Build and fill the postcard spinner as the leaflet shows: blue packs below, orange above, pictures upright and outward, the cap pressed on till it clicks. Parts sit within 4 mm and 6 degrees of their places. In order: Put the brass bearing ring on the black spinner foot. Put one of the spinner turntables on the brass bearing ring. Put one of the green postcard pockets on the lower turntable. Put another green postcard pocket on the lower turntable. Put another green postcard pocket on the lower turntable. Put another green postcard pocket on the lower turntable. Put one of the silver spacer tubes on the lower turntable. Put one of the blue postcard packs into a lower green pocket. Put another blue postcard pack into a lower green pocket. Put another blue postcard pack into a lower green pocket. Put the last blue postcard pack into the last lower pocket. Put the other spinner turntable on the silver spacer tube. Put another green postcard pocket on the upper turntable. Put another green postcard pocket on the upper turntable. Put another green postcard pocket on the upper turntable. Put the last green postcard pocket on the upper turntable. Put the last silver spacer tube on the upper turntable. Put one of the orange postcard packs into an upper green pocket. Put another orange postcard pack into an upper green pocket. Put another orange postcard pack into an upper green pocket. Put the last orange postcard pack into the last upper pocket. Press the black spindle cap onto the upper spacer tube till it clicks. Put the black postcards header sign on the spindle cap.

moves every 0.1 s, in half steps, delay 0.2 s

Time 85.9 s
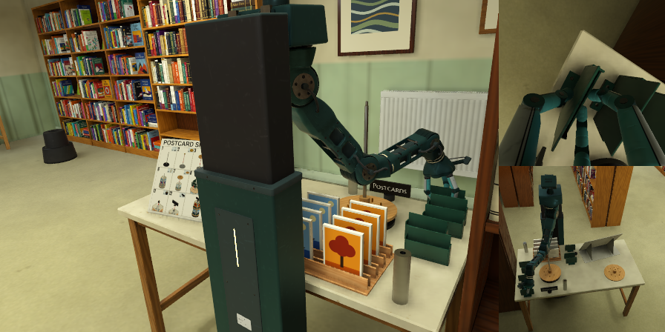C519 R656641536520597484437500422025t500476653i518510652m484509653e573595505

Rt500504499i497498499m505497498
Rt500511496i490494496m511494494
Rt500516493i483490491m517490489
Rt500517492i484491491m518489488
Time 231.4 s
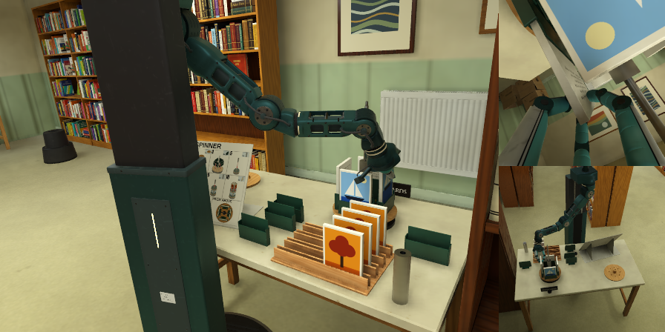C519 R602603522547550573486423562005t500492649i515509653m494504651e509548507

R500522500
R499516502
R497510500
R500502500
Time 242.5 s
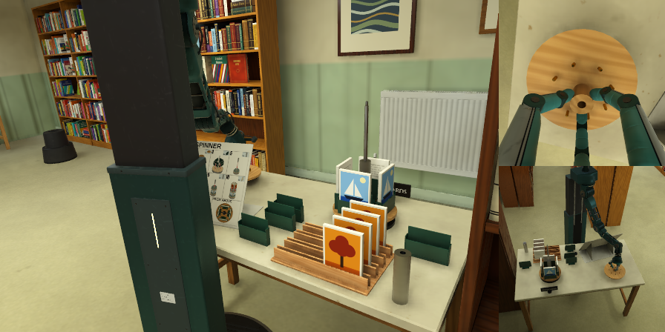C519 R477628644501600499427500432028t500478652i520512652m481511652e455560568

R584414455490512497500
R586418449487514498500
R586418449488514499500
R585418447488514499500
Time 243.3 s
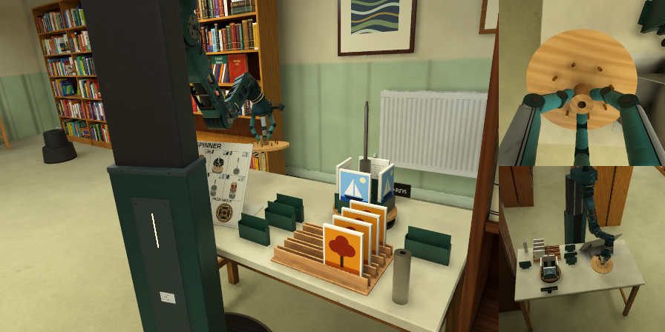C519 R513591622501599486415493448028t500478652i520512652m481511652e470559566

R586416449493518500500i482488490m518489490
R586418449493520500500i482488490m518489490
R586418446493520500500i482488490m518489490
R585420443496522499500i482488490m518489490
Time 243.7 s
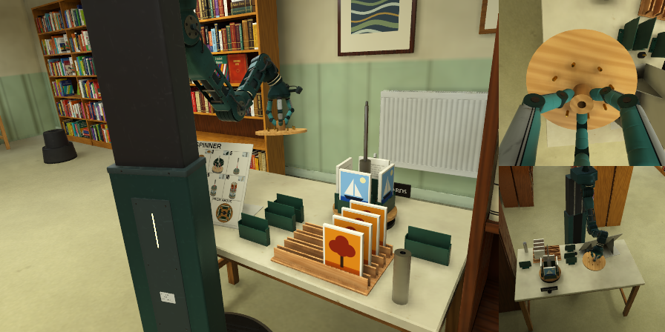C519 R529576613499598482410491458028t500478652i520512652m481511652e482552569

R584424442496524499500i482488490m518488490
R583426439497526500500i482488490m518488490
R582426433498526499500i482488490m518488490
R581428428500526497500i482488490m518488490
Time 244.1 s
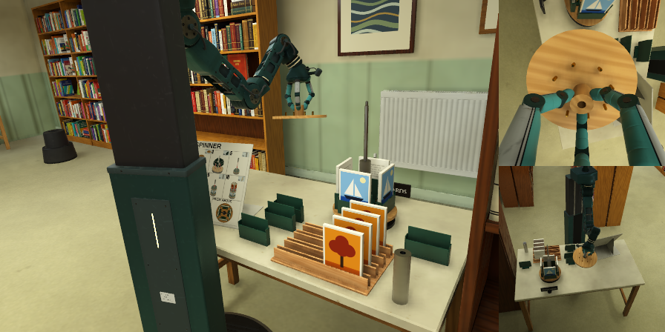C519 R546560600495598479404490475028t500478652i520512652m481511652e496542570

R579432424500528497500i482488490m518488490
R576436419501530498500i482488490m518488490
R571440411504532498500i482487490m518488490
R566444405505534496500i482487490m518488490
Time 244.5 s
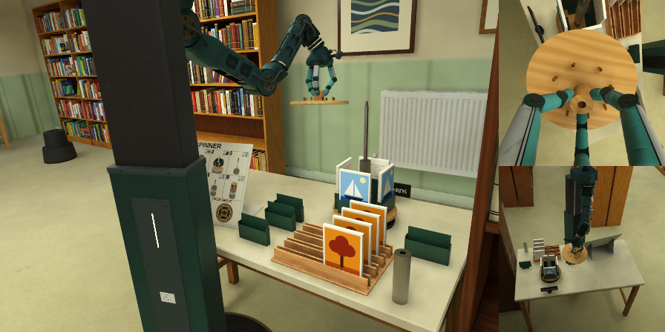C519 R563546584492598481401491495028t500478652i520512652m481511652e510531565

R562450399505534494500i482487490m518488490
R557456393506536492500i482487490m518488490
R551460389507536493500i482487490m518488490
R543468385510538490500i482487490m518488490
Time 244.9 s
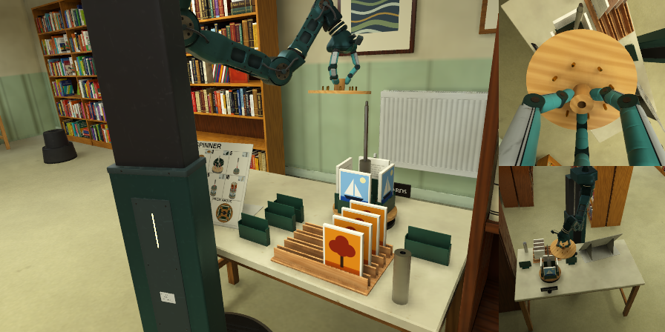C519 R577536563492599488402494520028t500478652i520512652m481511652e521523554

R539476388511536488500i482487490m518488490
R530496401509532487500i482487490m518488490
R519514422508526489500i482487490m518488490
R508528454505516494500i482487490m518488490
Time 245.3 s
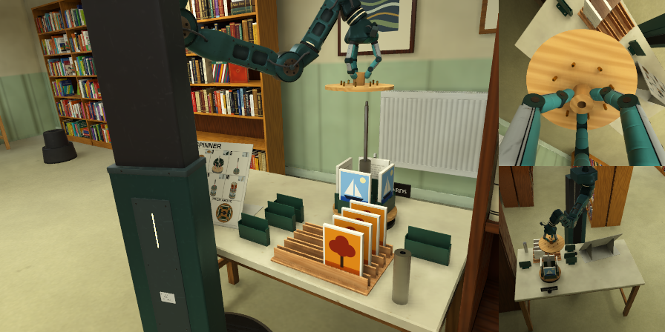C519 R586532538498600498411499546028t500478652i520512652m481511652e527521540

R504526481501506496500i482487490m518488490
R500518497i482487490m518488490
Ri482487490m518488490
Ri482487490m518488490
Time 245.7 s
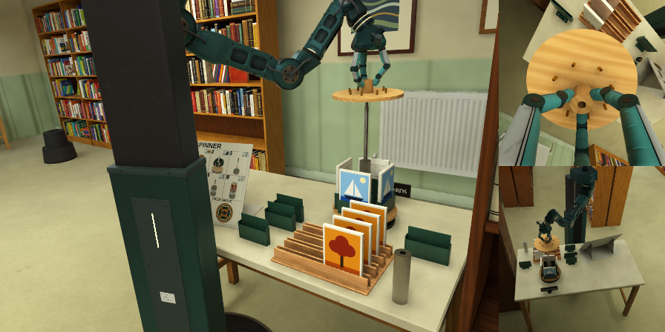C519 R587537534501600499414501551028t500478652i520512652m481511652e525526535

Ri482487489m518488490
Ri482487489m518488490
Ri482487490m518488490
Ri482487490m518488490
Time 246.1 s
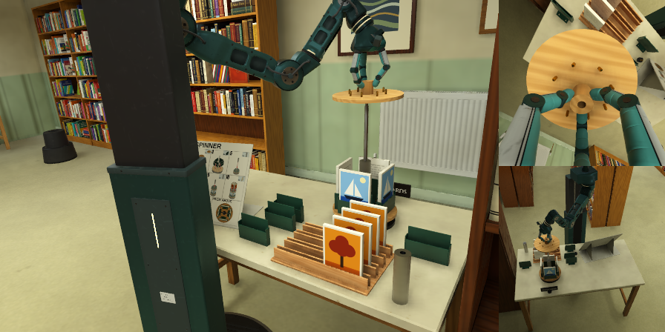C519 R587537534501600499414501550028t500478652i520511652m481511652e525526536

R498498499i482487490m518488490
Ri482487490m518488490
R498498499i482487490m518488490
Ri482487490m518488490
Ri482487490m518488490
R497500500i482487490m518488490
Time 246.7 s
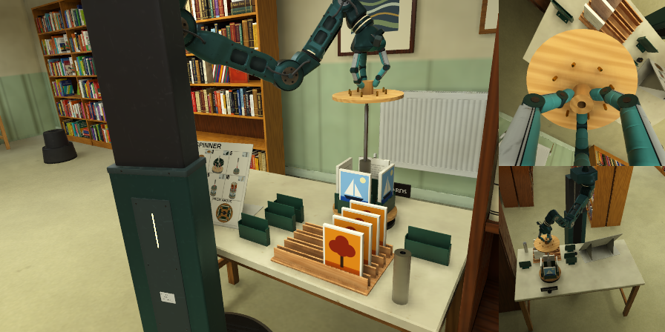C519 R587537534501600499414501550028t500478652i520511652m481511652e525526536

R497504500i482487490m518488490
R496508499i482486490m518488490
R496510499i483486490m518488490
R497510500i483486490m518488490
R498510499i482486490m517488490
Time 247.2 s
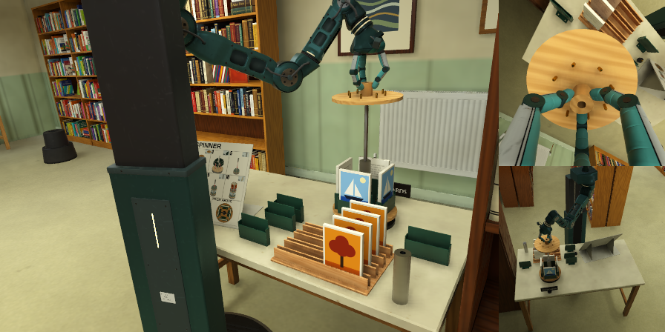C519 R586539534501600499414501550028t500478652i520511652m481511652e524528535

R498510499i482486490m517488491
R498510499i483486490m517488491
R500508500i483486489m517488490
R500508500i483486490m518487490
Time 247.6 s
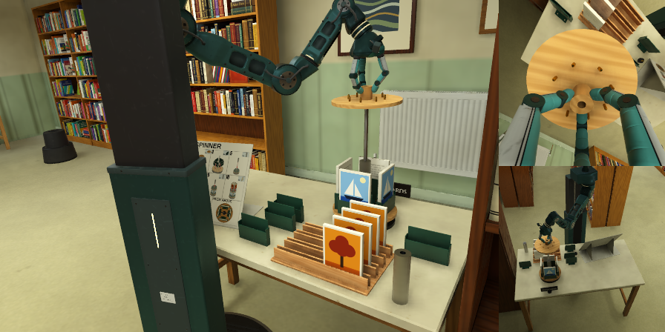C519 R586542534500600499414501550028t500478652i520511652m481511652e523530535

R499508502i483486490m518487490
R497510500i483486490m518487490
R497510500i483486490m518487490
R498508499i483486490m517487490
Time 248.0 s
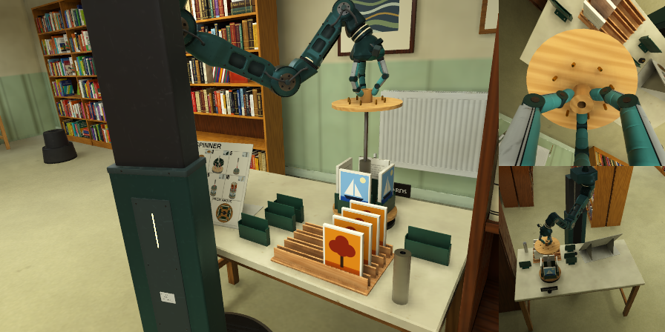C519 R586544534501600499414501550028t500478652i520511652m481511652e522531535

Ri483486490m517487490
R497500500i483486490m517487490
Ri483486490m517487490
Ri483486490m517487490
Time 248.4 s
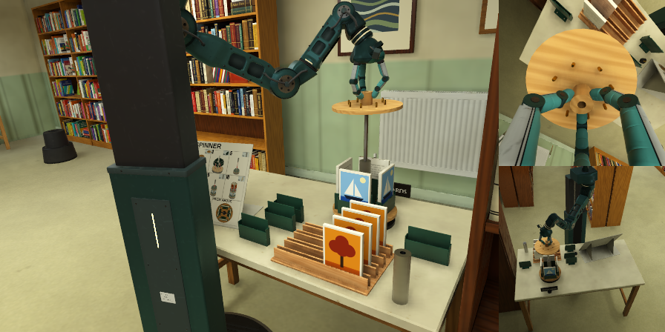C519 R586545534501600499414501550028t500478652i520511652m481511652e522532535

R497504500i483486490m517487490
R497520500i483486490m517487490
R497536500i483486490m517487490
R497546500i483486490m517487490
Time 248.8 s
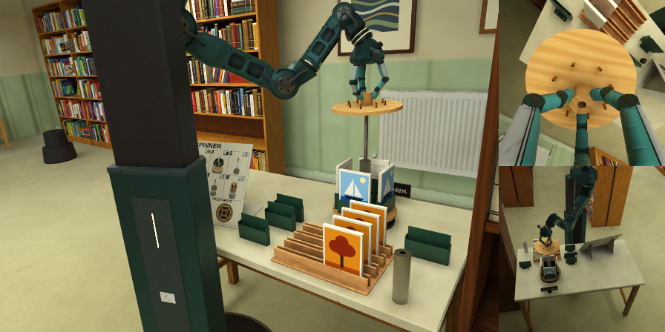C519 R586547534501600499414501550028t500478652i520511652m481511652e521533535

R497544500502500497500i483486490m517487490
R496536499509500487500i483486490m517487490
R494528498516500474500i483486490m517487490
R491534496522500462500i483486490m517487490
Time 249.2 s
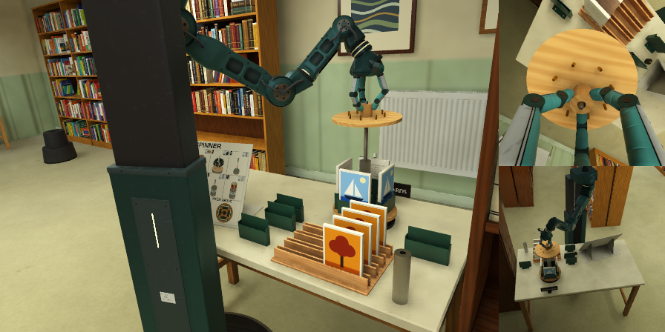C519 R586557534507600503414505551028t500478652i520511652m481511652e517540533

R490540497527500455500i484486491m517487490
R491540496527500455500i485487491m517487490
R494534498523500465500i487487493m517487490
R496528499515504476500i487487493m517487490
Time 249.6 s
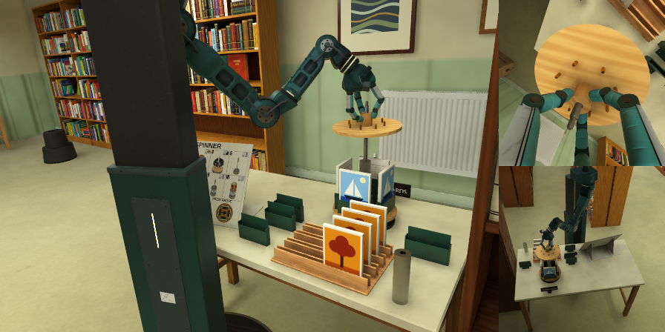C519 R585563534533593518417519552029t500476653i518511650m481511652e501556527

R499530502508510486500i487487493m517486490
R499542504505520494500i488487494m517486490
R501554506502532497500i488487494m517485489
R500566507501544498500t500520491i488487494m517485489
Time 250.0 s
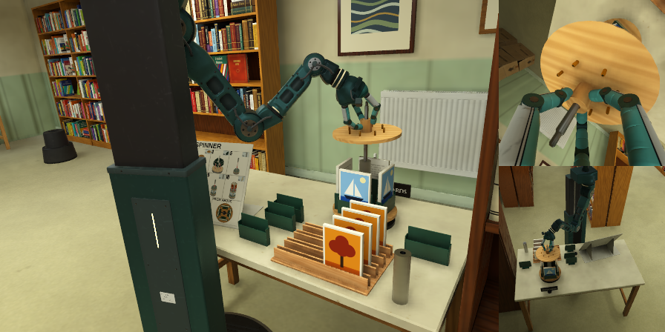C519 R585571533545587520425524562030t500475653i519511650m480511653e492562526

R500570507501548498500i488487494m517485489
R501564506500544497500i488487494m517485489
R501552506500536497500i488487494m516485489
R500536503500526497500i488487494m516485489
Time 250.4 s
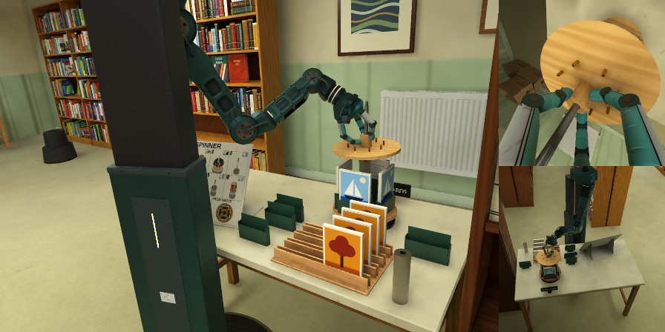C519 R585583534549587507446524580030t500475653i519511650m480511652e488564531

R500522503500516497500i488487495m516484490
R502510501i488487495m516484490
Ri489487495m516484490
Ri489487494m516484489
